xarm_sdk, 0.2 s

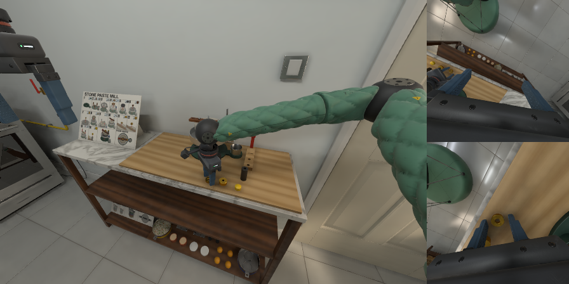R 568 52 27, 0 0 -100, 86 50 0, 44. L 376 347 354, 0 0 -100, 0 100 0, 110. Camera 149 9 447, 86 5 -51, 6 -100 0
right.set_servo_cartesian([568.1, 51.8, 27.3, -179.9, -0.1, 120.2])
right.set_gripper_position(342)
left.set_servo_cartesian([376.2, 346.6, 353.8, -179.9, -0.1, -180.0])
left.set_gripper_position(850)

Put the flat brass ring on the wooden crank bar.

right.set_servo_cartesian([568.1, 51.6, 24.6, -180.0, -0.1, 120.2])
left.set_servo_cartesian([376.0, 346.6, 353.8, -180.0, 0.0, -180.0])
